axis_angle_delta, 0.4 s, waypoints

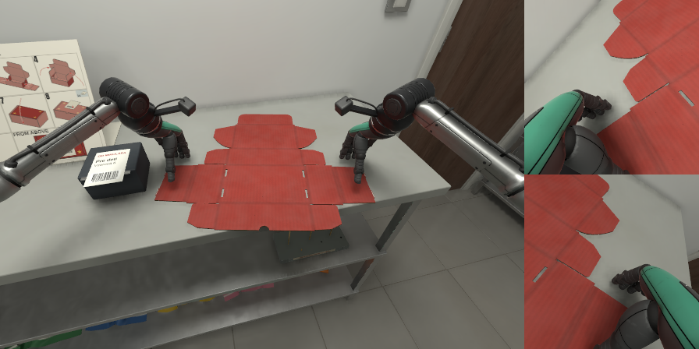R 583 -222 917, -20 8 -98, 98 -2 -21, 96, tips 15 -12 123, 21 106 124, 4 106 125, -13 107 122, -28 104 102. L 592 212 912, -21 -6 -98, -98 2 21, 96, tips 15 12 123, 21 -106 124, 4 -106 125, -13 -107 122, -28 -104 102. Base. Head 0 38. Camera 131 0 1323, 72 0 -69, 0 -100 0

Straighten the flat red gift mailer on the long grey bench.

right position: 0.1 0.0 -1.3; rotation: -0.15 -0.93 -0.33 0.3; thumb: 0.0 0.0 0.0; index: 0.0 0.0 0.0; middle: 0.0 0.0 0.0; ring: 0.0 0.0 0.0; little: 0.0 0.0 0.0
left position: 0.0 0.0 -1.2; rotation: 0.54 -0.54 0.65 0.1
